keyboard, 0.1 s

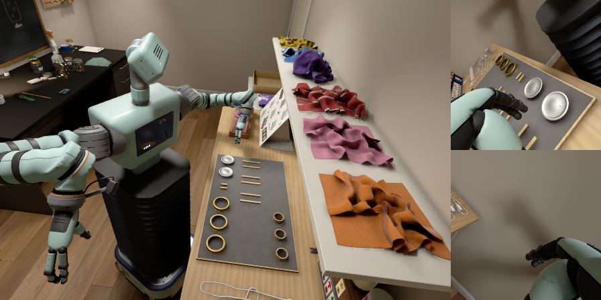R -283 531 292, 0 100 0, -9 0 -100, 81, tips 13 -10 103, 18 89 104, 3 90 105. L 123 730 1076, 0 100 3, 21 -3 98, 77, tips 13 5 104, 18 -84 105, 3 -84 105. Base. Camera 852, 4 61 79, 100 -7 0

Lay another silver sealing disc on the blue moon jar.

L> a6 f9 s23 e6
